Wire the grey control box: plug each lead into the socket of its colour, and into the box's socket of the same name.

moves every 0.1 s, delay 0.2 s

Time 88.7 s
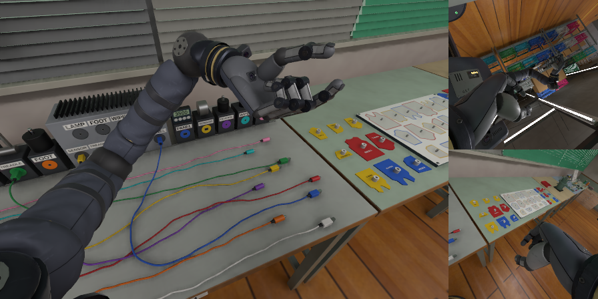C543 R621552286480597516565500576013t515527625i515567626m507543574r490540566l478539560e634552196 L533528308567449446468415542014t515473624i515433625m506457574r490460566l478461560e434586329 E520543

L536560473533501523500e535468509
L529557480533500521500e534469506
L522552488533499518500
L517547496534498516500
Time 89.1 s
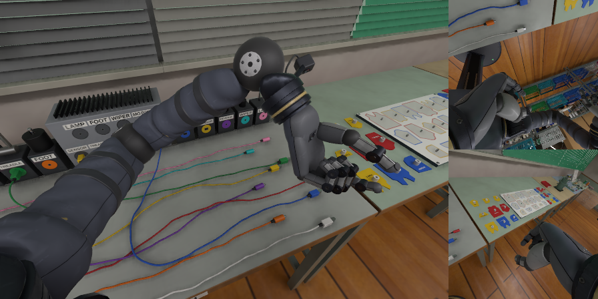C543 R621552286480597516564500576013t515527625i515567626m507543574r490540566l478539560e634552196 L552556293573504432502400496014t515473624i515433625m506457574r490460566l478461560e450574334 E520543

L513541504533498514500
L509534509532498512500
L507528512531497510500
L506521514530497508500
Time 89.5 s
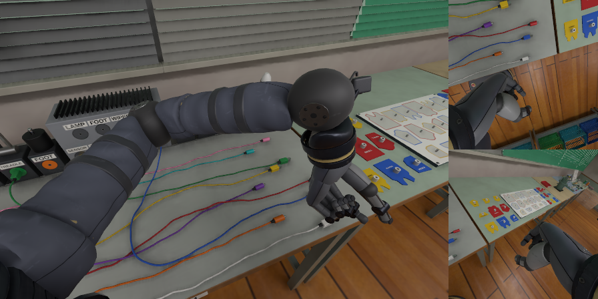C543 R621552286480597516565500576013t515527625i515567626m507543574r490540566l478539560e634552196 L559578293568551447524417450014t515473624i515433625m506457574r490460566l478461560e462561335 E520543

L505515516529498506500
L503510517527498505500
L503506516525498503500
L503503515523499502500
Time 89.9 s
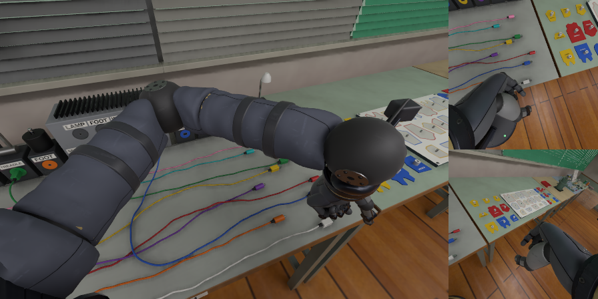C543 R621552286480597516564500576013t515527625i515567626m507543574r490540566l478539560e634552196 L561587301562575478533449421014t515473624i515433625m506457574r490460566l478461560e472550333 E520543

L502500513520499502500
L501498511518499501500
L501497510516499500500
L501497509513500500500
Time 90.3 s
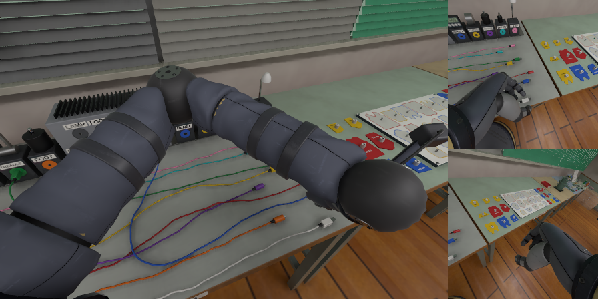C543 R621552286480597516564501576013t515527625i515567626m507543574r490540566l478539560e634552196 L562588308560580505536478409014t515473624i515433625m506457574r490460566l478461560e478542330 E520543

L501497507511500500500
L501497505509500500500
L501497503506500500500
L500499502503500500500
